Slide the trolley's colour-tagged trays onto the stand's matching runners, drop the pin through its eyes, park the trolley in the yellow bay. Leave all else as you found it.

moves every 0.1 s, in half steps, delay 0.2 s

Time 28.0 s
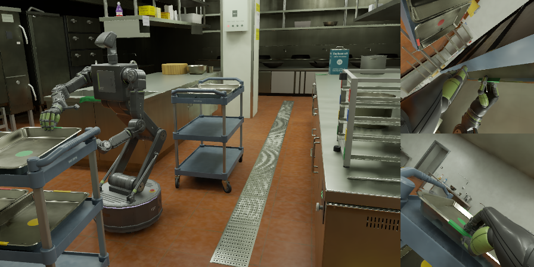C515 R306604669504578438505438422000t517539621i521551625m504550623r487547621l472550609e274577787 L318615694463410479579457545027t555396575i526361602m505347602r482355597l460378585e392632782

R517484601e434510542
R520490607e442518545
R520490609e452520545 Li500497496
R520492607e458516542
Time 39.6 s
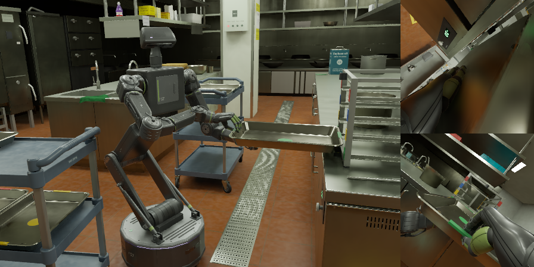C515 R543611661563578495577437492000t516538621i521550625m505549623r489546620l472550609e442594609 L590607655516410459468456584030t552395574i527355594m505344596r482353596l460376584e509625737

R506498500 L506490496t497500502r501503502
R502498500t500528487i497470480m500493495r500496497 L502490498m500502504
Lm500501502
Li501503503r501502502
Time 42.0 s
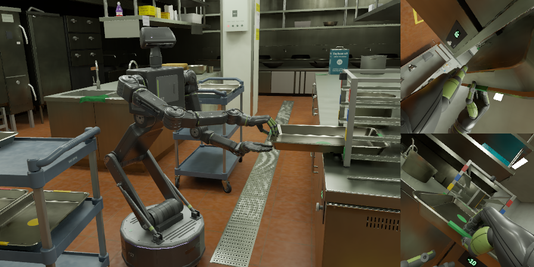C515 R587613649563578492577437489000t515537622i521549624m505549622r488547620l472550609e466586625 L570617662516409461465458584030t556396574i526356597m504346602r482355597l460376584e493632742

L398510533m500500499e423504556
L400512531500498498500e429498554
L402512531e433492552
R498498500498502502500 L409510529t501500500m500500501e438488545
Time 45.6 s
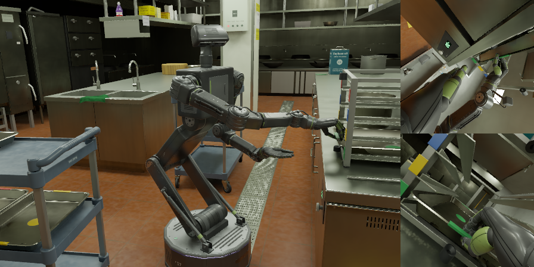C515 R658612624563577491577437489000t515536622i521548624m505548622r488547620l472550609e537583605 L598623652516409461464458584029t555396574i526356597m504347602r482355597l460376584e527632742

hold
hold
hold
hold
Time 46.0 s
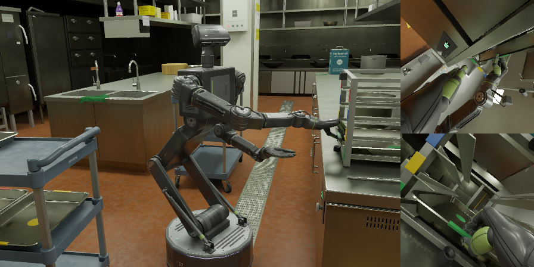C515 R659612624563577491576437489000t515536622i521549624m505549622r488547620l472550609e540584604 L599622652516409462464458584029t555396574i526356597m504347602r482355597l460376584e530632741

R508502498500504502500
R512502497500510502500e509496510
R514502497500514502500e513494513
R516502497498516500500t503530486l501498499e513492517
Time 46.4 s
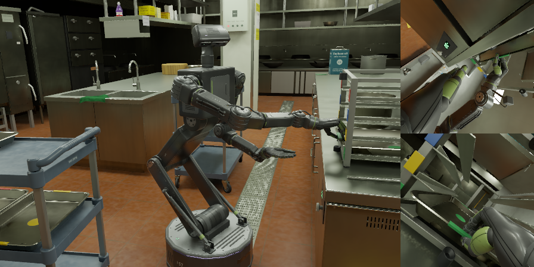C515 R659612624562577490576437487000t515536622i521548624m505549622r488547620l472550609e540584605 L599623652516409461464458584029t555396574i526356597m504347602r482355597l460376584e530632741

R516502497498512500500e513492515
R516502495e509492510
R516502493500504502500e506494508
R516502493e506496508
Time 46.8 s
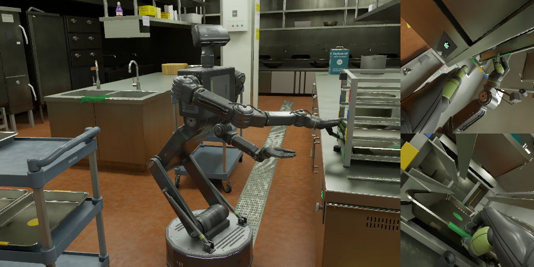C515 R662612623562577484575436481000t515536622i521547624m505549622r488548621l472550609e543582609 L599623652516409462464458584029t555396574i526356597m504347602r482355597l460376584e530632741

R516502493e504496506
R516502493e504496506
R516502493t504531485i497475484m500494497r501494496l502498499e502494506
R516502495e506494508
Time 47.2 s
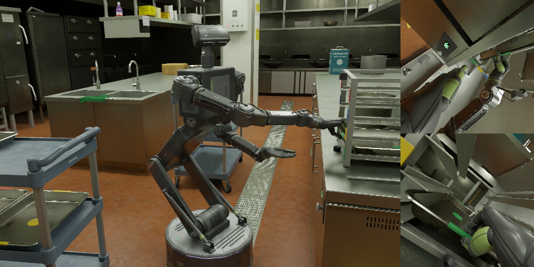C515 R664612623561577484575437480000t515536622i521547624m505549622r488548621l472550609e545581611 L599623652516409462464458584029t555396574i526356597m504347602r482355597l460376584e530632741

R504502500500500502500
hold
R502502498500502500500
hold
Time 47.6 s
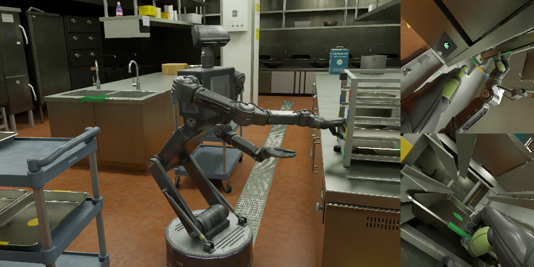C515 R665612622561577485575437481000t515535622i521547624m504548623r488548620l473549609e546581613 L599623652516409461464458584029t555396574i526356597m504347602r482355597l460376584e530632741

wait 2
R504502500500502502500t504531486i497477485r501495497
R504504500t502515495i499488494m500497498r500498499l500499500
R504504502t500499500i500501500m500501500r500501500l500501500
R504504504t500498500i501502500m500502500r500502500l500503500
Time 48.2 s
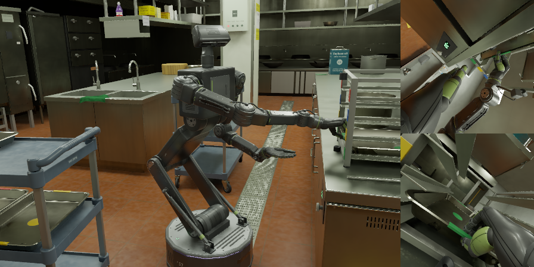C515 R665612622562577484575436480000t515535622i521547624m504548623r488548620l473550609e545581612 L599623652516409461464458584029t555396574i526356597m504347602r482355597l460376584e530632741

Rt500496500i502504500m500504500r500504500l500506501
Rt500490500i501514500m500511500r499514500l500519501
R502502504t500488502i501519501m500515502r500511500l500516500
R500500502t500494502i501515501m500513502r500510500l500510499
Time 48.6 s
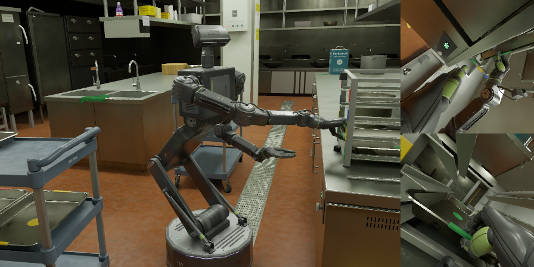C515 R665613622561577484575437480004t515532622i521551624m504552623r488552621l472554609e546581613 L599623652516409461464458584029t555396574i526356597m504347602r482355597l460376584e530632741

R498498502t500501501i500506501r500507501l500504499
R490490503m500503501r500506501l500502500
R480478505
R460468504
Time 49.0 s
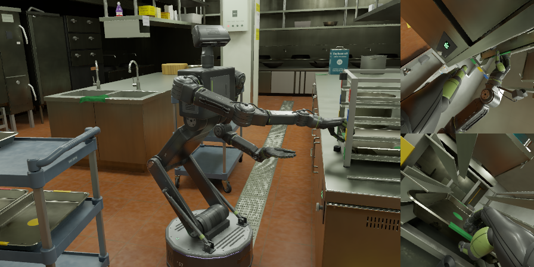C515 R664612623561578484575437480027t515525624i521567625m504566625r487565621l472569609e545581612 L599623652516409461464458584029t555396574i526356597m504347602r482355597l460376584e530632741

R438464501
R420472496
R411482493500500500500e438502427
R407488491e434500431
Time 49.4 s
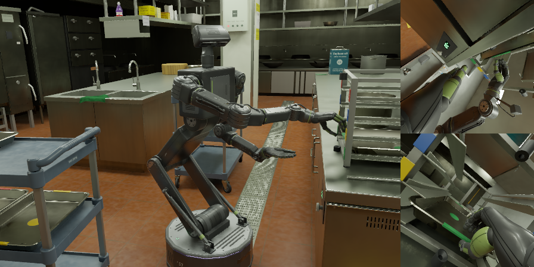C515 R652605624561577484575437480025t515527624i521567625m504567625r488568622l472570609e539581602 L599623652516409461464458584029t555396574i526356597m504347602r482355597l460376584e530632741

R411488491e437500441
R446496495
R486500499
hold
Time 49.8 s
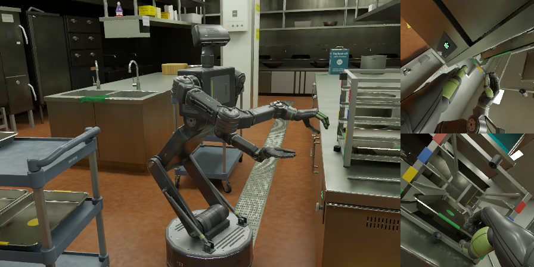C515 R634602622562577483574436480025t515527624i521567625m504567625r488568622l472570609e526581588 L599623652516409461464458584029t555396574i526356597m504347602r482355597l460376584e530632741

hold
hold
hold
R504502500
R508504498
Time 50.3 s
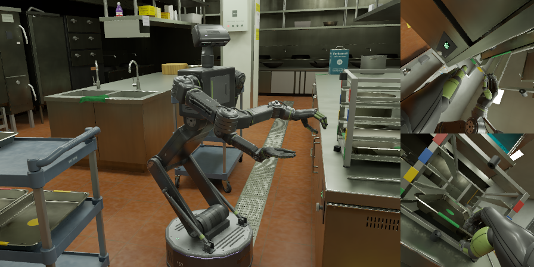C515 R632601622561577484575437480025t515527624i521567625m504567625r488568622l472570609e525581587 L599623652516409461464458584029t555396574i526356597m504347602r482355597l460376584e530632741

hold
hold
R502502502
hold
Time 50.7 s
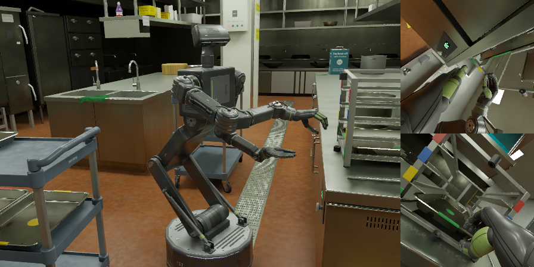C515 R632602621561577484575437480025t515527624i521567625m504567625r488568622l472570609e525581587 L599623652516409461464458584029t555396574i526356597m504347602r482355597l460376584e530632741

hold
B497500496
B493499490
B487499482
B482499475
B476498468
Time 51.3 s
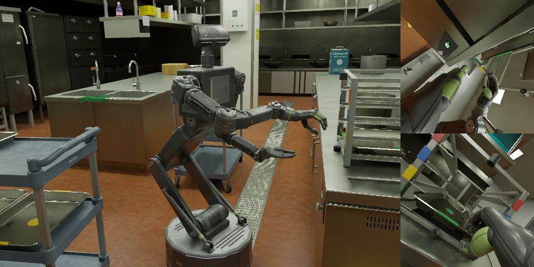C515 R631602621561577483575437479025t515527624i521567625m504567625r488568622l472570609e522582587 L598623651516409461465458584029t555396574i526356597m504347602r482355597l460376584e530632741

B472498462
B467498455
B463498449
B460498444
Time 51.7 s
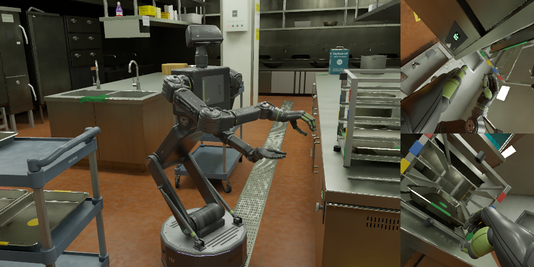C515 R615602615559577477572437472025t515527624i521567625m504567625r488568622l472570609e504582592 L585623649512409460473458587029t555396574i526356597m504347602r482355597l460376584e526632745

B456498439
B452498434
B449499430
B446499426
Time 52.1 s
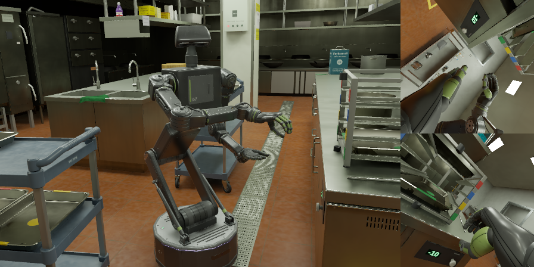C515 R586602608554577467566437460025t515527624i521567625m504567625r488568622l472570609e473582605 L562623646505409459489458590029t555396574i526356597m504347602r482355597l460376584e520632751

B444498424
B442498421
B442499419
B441499418
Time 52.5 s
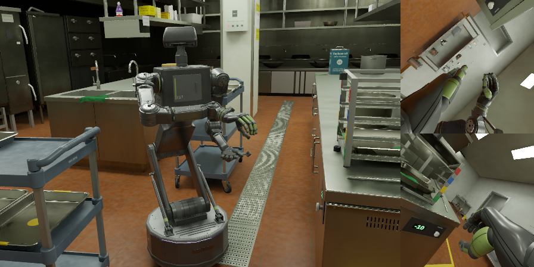C515 R546602607546577456556437446025t515527624i521567625m504567625r488568622l472570609e436582629 L532623650495409459509458590029t555396574i526356597m504347602r482355597l460376584e515632761

B440499417
B441499419
R496496502 B441498419
B442498420
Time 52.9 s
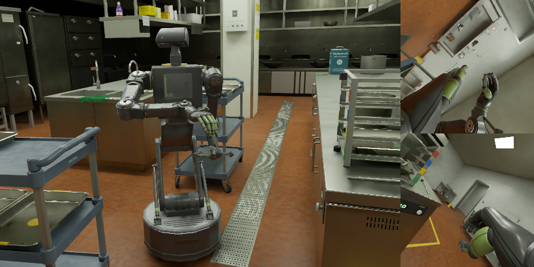C515 R504602616533578446541437434025t515527624i521567625m504567625r488568622l472570609e402582666 L501623661485409461532458585029t555396574i526356597m504347602r482355597l460376584e512632774

B444498423
B446498426
B448499428
B451499432
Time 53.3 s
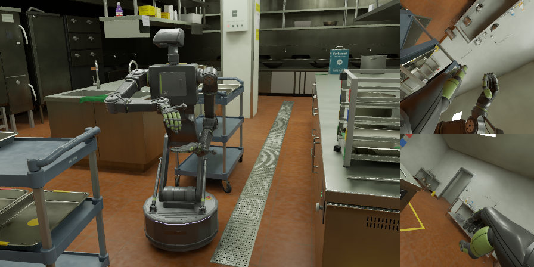C515 R465602636519577439523437426025t515527624i521567625m504567625r488568622l472570609e378582709 L473623681476409466551458575029t555396574i526356597m504347602r482355597l460376584e511632787

B454498437
B457498442
B462498447
B466498453
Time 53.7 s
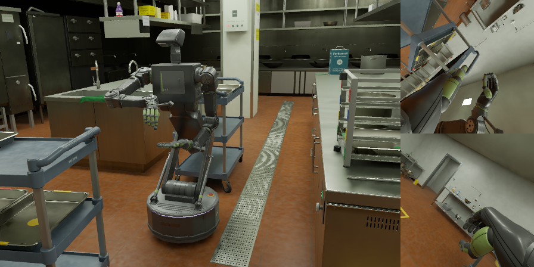C515 R440602657507577437509437423025t515527624i521567625m504567625r488568622l472570609e367582749 L457623699470409471565458564029t555396574i526356597m504347602r482355597l460376584e514632797

B471498460
B476498467
B480499473
B485499480
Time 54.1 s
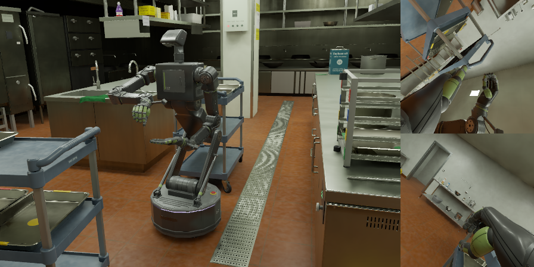C515 R421602680496577437496437423025t515527624i521567625m504567625r488568622l472570609e365582778 L444623718466409476575458552029t555396574i526356597m504347602r482355597l460376584e517632804

B491499487
B496499494
B501497498
B505491500
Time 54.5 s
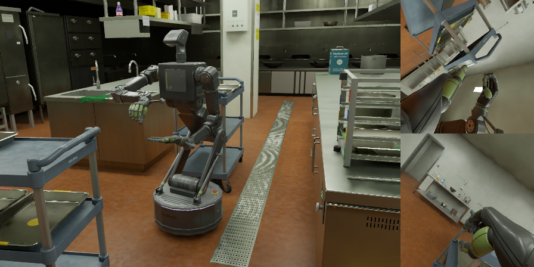C515 R415602689492577437491436423025t515527624i521567625m504567625r488568622l472570609e365582791 L441623726464409479578458547029t555396574i526356597m504347602r482355597l460376584e519632807

B509483500
B513474499
B517467498
B521460498
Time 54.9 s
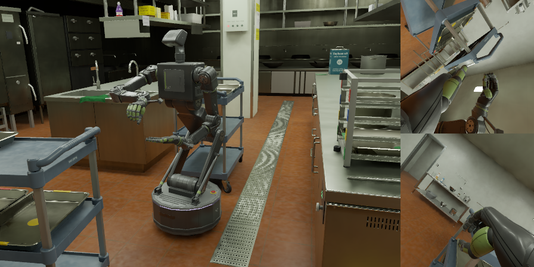C515 R411602689492577437491437423025t515527624i521567625m504567625r488568622l472570609e361582792 L437623726464409479578458547029t555396574i526356597m504347602r482355597l460376584e514632808

B524455498
B527449498
B528446498
B530443497
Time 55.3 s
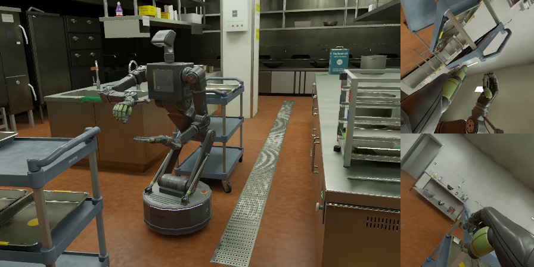C515 R390602691491577437490437423025t515527624i521567625m504567625r488568622l472570609e341582794 L416623728464409479578458546029t555396574i526356597m504347602r482355597l460376584e495632809

B531440497
B532439497
B531440498
B531441498
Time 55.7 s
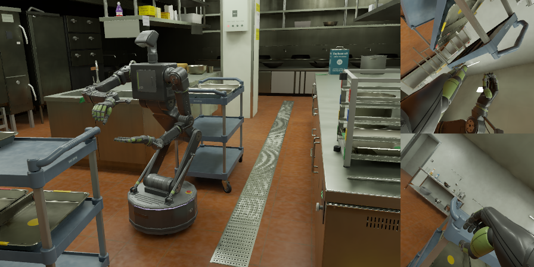C515 R361602694491577437489437423025t515527624i521567625m504567625r488568622l472570609e313582797 L387623730464409479579458545029t555396574i526356597m504347602r482355597l460376584e467632810

B530443497
B528447497
B526451498
B523455498
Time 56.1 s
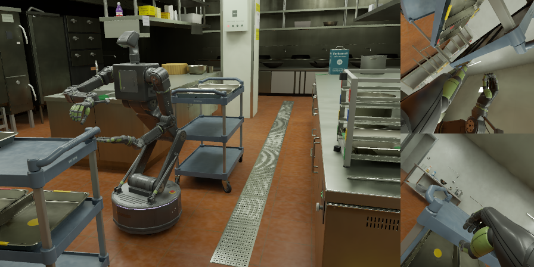C515 R334602696491577437489437423025t515527624i521567625m504567625r488568622l472570609e283582800 L360623733464409480579458545029t555396574i526356597m504347602r482355597l460376584e437632812

B520461498
B517468499
B513476499
B509483499
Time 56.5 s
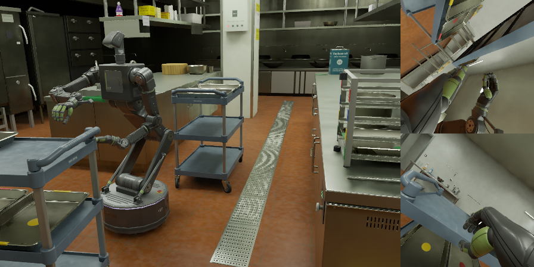C515 R308602699490577437488437424025t515527624i521567625m504567625r488568622l472570609e260582803 L335623735463409480579458544029t555396574i526356597m504347602r482355597l460376584e414631814

B505490499
hold
hold
hold
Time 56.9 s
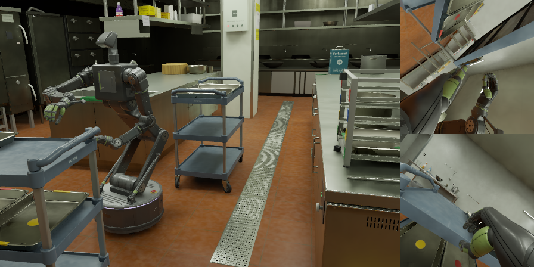C515 R296602700490577437488437424025t515527624i521567625m504567625r488568622l472570609e251582804 L323623736463409480579458544029t555396574i526356597m504347602r482355597l460376584e405631815

hold
hold
hold
hold
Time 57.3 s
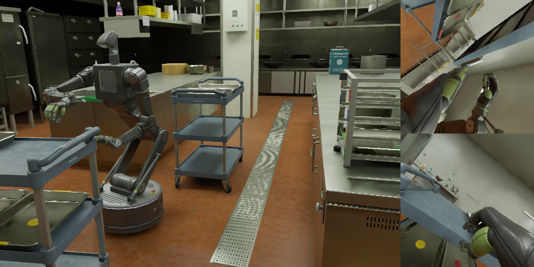C515 R297602700490577437488437424025t515527624i521567625m504567625r488568622l472570609e251582804 L324623736463409480579458544029t555396574i526356597m504347602r482355597l460376584e405632815

hold
hold
R500502502 L500502502
R500510502e500512500 L500510502e500512500
R500518502e500522500 L500518500e502522500
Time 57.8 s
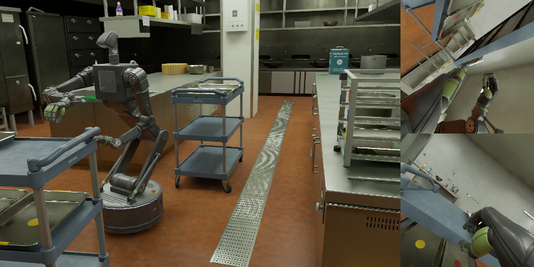C515 R297602700490577438488437424025t515527624i521567625m504567625r488568622l472570609e251582804 L324623736463409480579458544029t555396574i526356597m504347602r482355597l460376584e405632815

R500526502e500530500 L500526500e502530500
R502532500e500534500 L502532502e500536500
R502542500e500542500 L502542502e498540500
R500548502e502546502 L500548502e496542498
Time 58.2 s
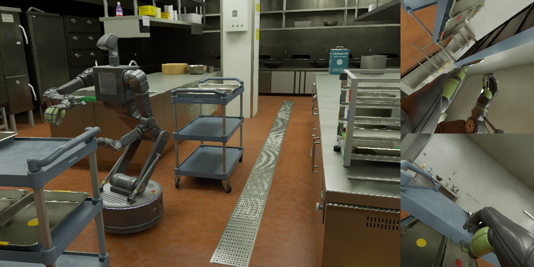C515 R297606700490577438488437424025t515527624i521567625m504567625r488568622l472570609e251586804 L324626736463409480579458544029t555396574i526356597m504347602r482355597l460376584e405636815

R500546502e500546502 L500546502e498542498
R500542502e500544500 L500542502e498542500
R502540502e500542500 L500540500e500542500
R500538502e500540500 L500538500e500540500
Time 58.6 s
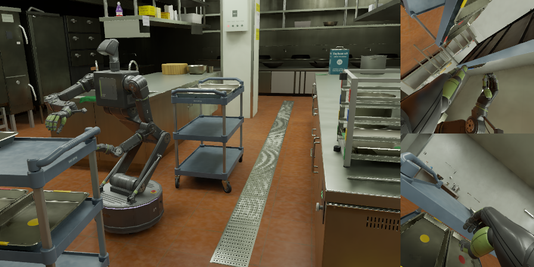C515 R297617700490577437488437424025t515527624i521567625m504567625r488568622l472570609e251596805 L324638736463409480579458544029t555396574i526356597m504347602r482355597l460376584e404645815

R500538500e500540500 L500538500e500540500
R500536500e500540500 L500536502e500540500
R500538502e500540500 L500538502e500540500
R500536502e500538500 L500538502e500540500
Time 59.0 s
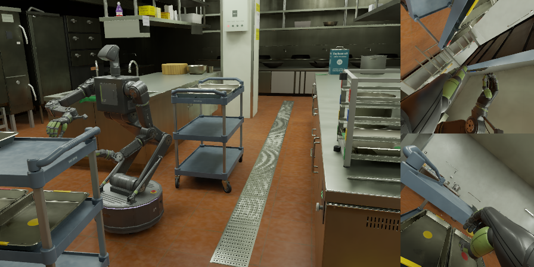C515 R297625700490577437488437424025t515527624i521567625m504567625r488568622l472570609e251605805 L324646736463409480579458544029t555396574i526356597m504347602r482355597l460376584e404654815

R500536500e500538500 L500538500e500540500
R500538500e500540500 L500538500e500540500
R500538500e500540500 L500538500e500540500
R500540502e500542500 L500540500e500540500
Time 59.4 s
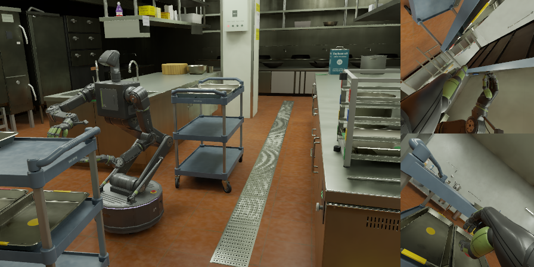C515 R297635700490577437488437424025t515527624i521567625m504567625r488568622l472570609e251614805 L324656736463409480579458544029t555396574i526356597m504347602r482355597l460376584e404663815

R500538502e500540500 L500538500e500540500
R500536500e500538500 L500534500e502540500
R500538500e500538500 L500536500e502540500
R500540500e500540500 L500540502e500540500
